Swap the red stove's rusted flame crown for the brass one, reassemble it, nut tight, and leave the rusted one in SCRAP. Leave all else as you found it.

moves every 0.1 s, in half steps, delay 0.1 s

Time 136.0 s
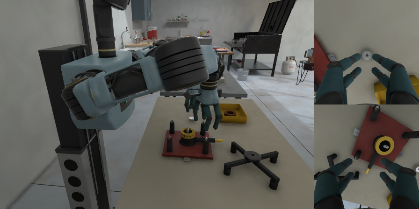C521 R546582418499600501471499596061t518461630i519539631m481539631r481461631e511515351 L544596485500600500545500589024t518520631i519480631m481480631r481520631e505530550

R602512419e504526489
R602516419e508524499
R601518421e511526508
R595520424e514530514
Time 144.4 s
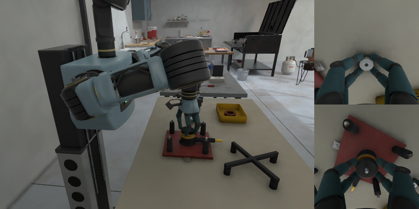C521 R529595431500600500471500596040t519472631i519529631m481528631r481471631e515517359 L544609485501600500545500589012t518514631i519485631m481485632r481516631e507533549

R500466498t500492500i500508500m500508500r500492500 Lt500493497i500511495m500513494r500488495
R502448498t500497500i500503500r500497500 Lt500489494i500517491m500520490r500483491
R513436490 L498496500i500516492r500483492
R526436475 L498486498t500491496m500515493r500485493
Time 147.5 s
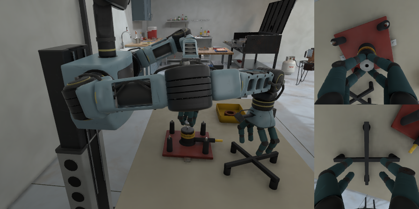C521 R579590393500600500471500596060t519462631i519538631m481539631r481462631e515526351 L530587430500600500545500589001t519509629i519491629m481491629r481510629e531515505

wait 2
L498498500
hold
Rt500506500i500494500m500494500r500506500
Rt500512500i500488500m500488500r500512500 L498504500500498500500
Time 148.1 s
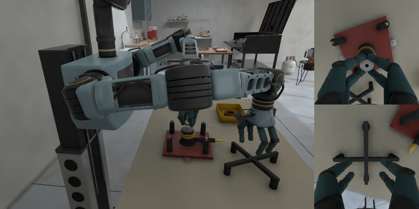C521 R579590393500600500471500596060t519462631i519538631m481539631r481462631e515526352 L530587430500600500545500589001t519509629i519491629m481491629r481510629e531515505

Rt500512500i500488500m500488500r500512500 L496508501500494500500
Rt500512500i500488500m500488500r500512500 L496514501500492500500
Rt500502500i500496499m500496499r500504499 L496514501500492500500
Rt500506498i500490497m500489497r500510497 L498514500500494500500
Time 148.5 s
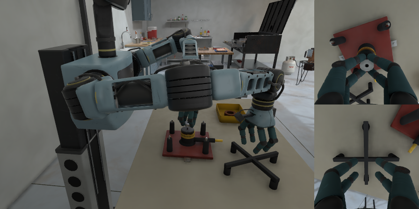C521 R579590393500600500471500596035t519475631i519526631m481527632r481474631e515526352 L530589430500600500543500590001t519509629i519491629m481491629r481510629e532515505

Rt500501499i500497499m500497499r500502499 L498510500
Rt500506499i500491498m500491498r500509498 L498506500
Rt500501501i500500501m500500501r500501501
Rt500502500i500497500m500496500r500503500
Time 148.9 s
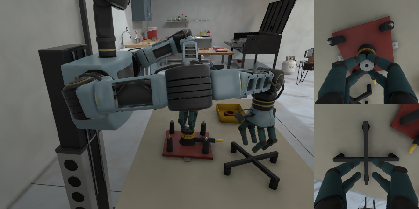C521 R579590393500600500471500596024t519479630i519519630m481520630r481480630e515526352 L529591430500600500540500591001t519509629i519491629m481491629r481510629e532516504

Rt500498501i500503501m500503501r500497501
Rt500504499i500494499m500494499r500505499
Rt500499501i500501501m500501501r500499501 L498500500500506500500
Rt500504499i500494499m500494499r500506499 L498500500500546500500
Rt500498501i500504501m500504501r500497501 L498500500500590500500
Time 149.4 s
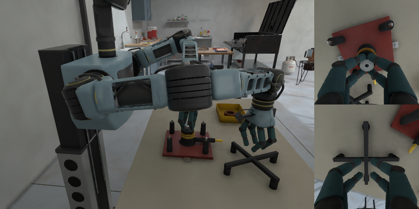C521 R579590393500600500471500596018t519482630i519516630m481516630r481483630e515526352 L529591430500600500541500591001t519509629i519491629m481491629r481510629e532516504

L498500500500622500500
L498500500500634500500
L498500500500636500500e505516503
L498500500498638500500
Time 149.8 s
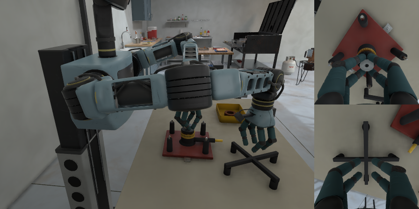C521 R579590393500600500471500596023t519480631i519519631m481519631r481481631e515526352 L529591430500600500591500542001t519508629i519491629m481491629r481510629e533519505

L498500500498638500500
L498500500500638500500
L498500500500636500500
L498500500500636500500e504514501
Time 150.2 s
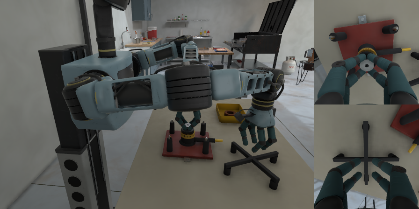C521 R579590393500600500471500596024t519480631i519520631m481520631r481481631e515527352 L529591430500600500592500462001t519508629i519491629m481491629r481510629e534522506

L498500500498638500500
L498500500498638500500
L498500500498638500500
L498500500500638500500
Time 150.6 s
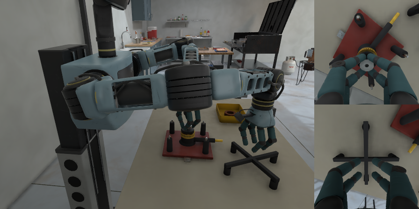C521 R579590393500600500471500596024t519480631i519520631m481520631r481481631e515526352 L529591430499600500535500406001t519508629i519491629m481491629r481510629e534525506

L498500500500638498500e502510500
L498500500500638500500
L498500500498638500500
L498500500500638500500
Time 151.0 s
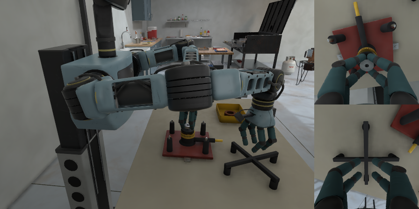C521 R579590393500600500471500596024t519480631i519520631m481520631r481481631e515526352 L530591430500600500455500411001t519508629i519491629m481491629r481510629e535527506

L498500500498638500500
L498500500500636500500
L498500500500636500500e502508498
L498500500500638500500
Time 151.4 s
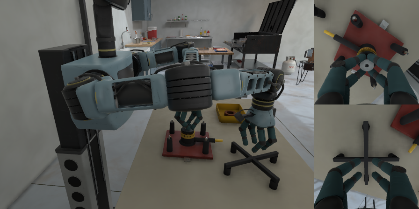C521 R579590393500600500471500596024t519480631i519520631m481520631r481481631e515526352 L530591430500600500404500472001t519508629i519491629m481492629r481510629e535529506

L498500500500638500500
L498498500498638502500
L498498500500638502500
L498500502500638500500e500506502
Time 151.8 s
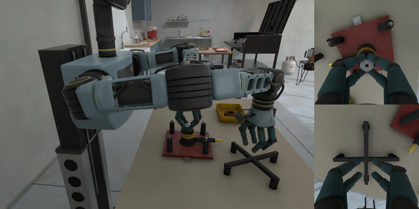C521 R579590393500600500471500596024t519480631i519520631m481520631r481481631e515526352 L530591430500600500414500552001t519508629i519491629m481492629r481510629e535531506

L496500503500636500500
L498498502498630500500
L498498502500592502500
L498498502500548500500
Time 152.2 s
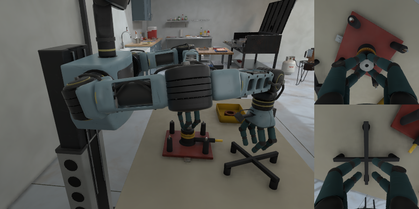C521 R579590393500600500471500596024t519480631i519520631m481520631r481481631e515526352 L530591430500600500477500597001t519508629i519491629m481492629r481510629e536532507

hold
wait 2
Lt499494497
Lt499498499i500508496m500508496r500491496
Lt499506501i500497500m500497500r500502500
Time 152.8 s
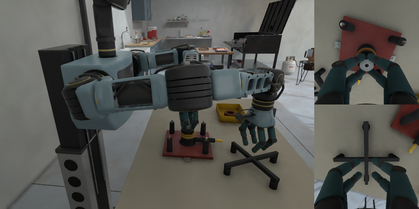C521 R579590393500600500471500596024t519480631i519520631m481520631r481481631e515526352 L530591430500600500489500599001t519508629i519491629m481491629r481510629e536533506

L498498502500492500500t499511502i500490502m500489502r500509501
L498500502500454500500t499511502i500489502m500489502r500510502
L498500500500412500500t500509502i500490502m500489502r500510502
L498500500500380500500t500503501i500495501m500495501r500505501
